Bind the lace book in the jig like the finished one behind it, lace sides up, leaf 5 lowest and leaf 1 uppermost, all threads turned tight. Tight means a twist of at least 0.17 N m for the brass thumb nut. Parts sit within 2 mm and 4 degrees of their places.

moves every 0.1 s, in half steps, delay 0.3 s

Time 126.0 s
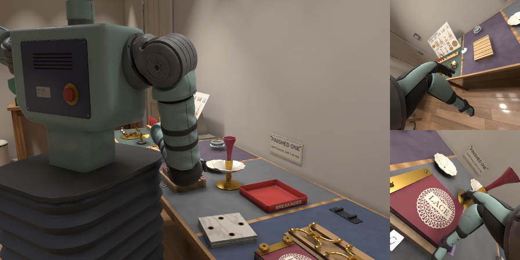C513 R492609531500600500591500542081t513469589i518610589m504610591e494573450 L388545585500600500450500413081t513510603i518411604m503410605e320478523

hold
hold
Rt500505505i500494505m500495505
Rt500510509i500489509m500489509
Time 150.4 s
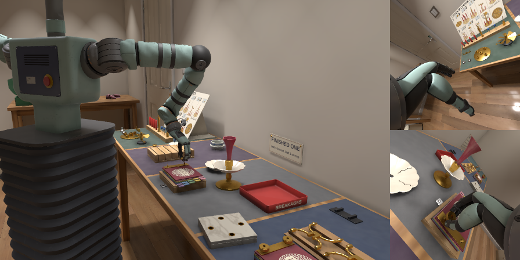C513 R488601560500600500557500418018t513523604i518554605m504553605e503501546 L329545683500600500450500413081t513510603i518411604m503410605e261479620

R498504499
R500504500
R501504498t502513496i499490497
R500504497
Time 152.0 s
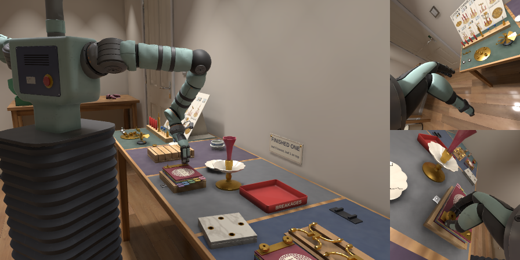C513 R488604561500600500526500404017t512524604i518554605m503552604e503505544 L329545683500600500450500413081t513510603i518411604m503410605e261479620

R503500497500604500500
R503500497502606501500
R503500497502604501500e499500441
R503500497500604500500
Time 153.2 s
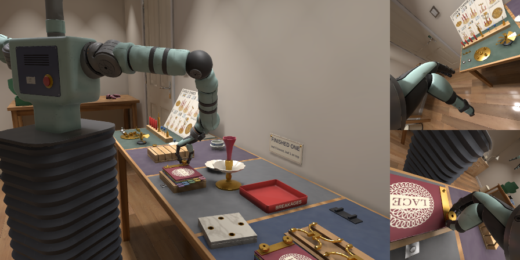C513 R489604561500600500411500545017t512524604i518554605m503553604e502505508 L329545683500600500450500413081t513510603i518411604m503410605e261479620

R500500497500604500500
R500500497500604500500
R501500496500604500500
R500500497500604500500
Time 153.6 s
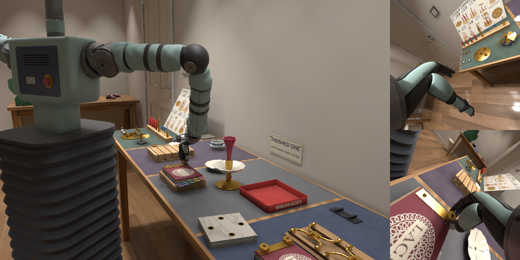C513 R489604561500600500469500595017t513524604i517555605m504553605e499501498 L329545683500600500450500413081t513510603i518411604m503410605e261479620

R500500497500606500500
R500500497500606500500t501518494m500497499
R498500499498604499500e482594505
R498502499498604499500
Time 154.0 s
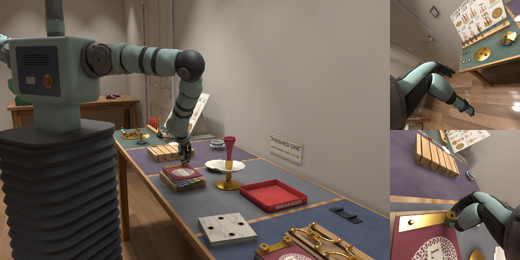C513 R489604561499600500545500589017t515524605i517555605m504552605e495507491 L329545683500600500450500413081t513510603i518411604m503410605e261479620

R498500499498604499500
R499500502498600499500e419650511
R499500502501594498500t500518494e369674513
R498500496500562500500e390622513
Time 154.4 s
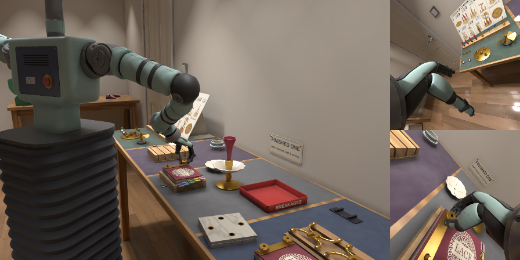C513 R489604560499600501595501530017t515524605i517555605m504552604e491526491 L329545683500600500450500413081t513510603i518411604m503410605e261479620

hold
R500502497498504499500
hold
Rt501514495i500489496m500498499
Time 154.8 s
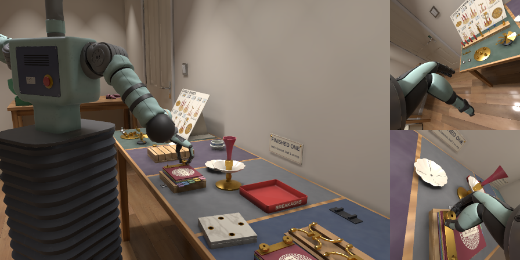C513 R489604561499600501594501467017t514524604i517555605m504552605e471556493 L329545683500600500451500413081t513510603i518411604m503410605e261479620

R501498496t500506499i500496499m500499500
R503498497500498500500t500499500i500501500m500501500e491504498
R501498498500494500500t500499500m500502500e491504495
R500498497500490500500t500499500i500502500m500503500e497496492
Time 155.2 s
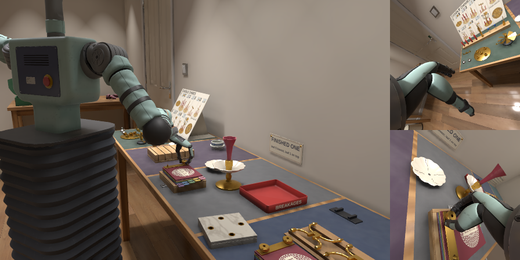C513 R489604560500600500594500465017t514523604i517555605m504552604e470557494 L329545683500600500450500413081t513510603i518411604m503410605e261479620

R500498497500476500500t500498500i500502500m500503500e507484482
R501498498500460500500t500497500i500504500m500504500
R501498498501432498500t500497500
R503496500501408498500i500502500m500503500
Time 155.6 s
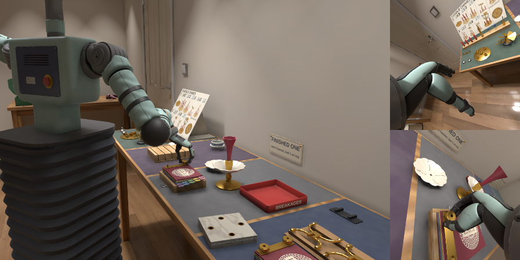C513 R489604560500600500596501472022t514521605i517557605m504554605e468557493 L329545683500600500450500413081t513510603i518411604m503410605e261479620

R501496498500396500500t499499500m500503500
R498498499500394503500i501500500
R498496499500392503500
R500496500502392501500m500501501
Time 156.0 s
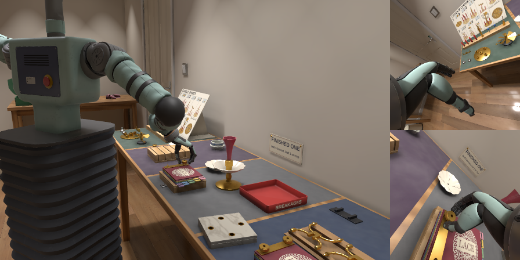C513 R489604560501600500596499528028t514518605i517560605m504558605e481540486 L329545683500600500450500413081t513510603i518411604m503410605e261479620

R502496501502394501500
R502496501502394501500
R500498500502402501500
R502496501502410501500
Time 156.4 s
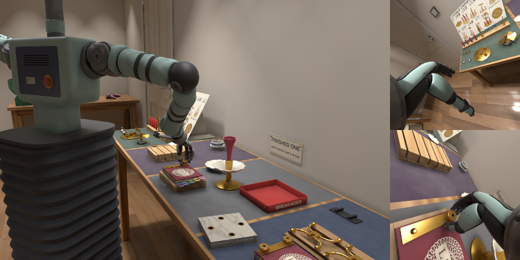C513 R489605560500600500545500589029t513518605i518560605m504560605e491514485 L329545683500600500450500413081t513510603i518411604m503410605e261479620

R503494503502410501500e536462574
R503494500500404500500e526482568
R501498496497396500500
R503498497497394500500
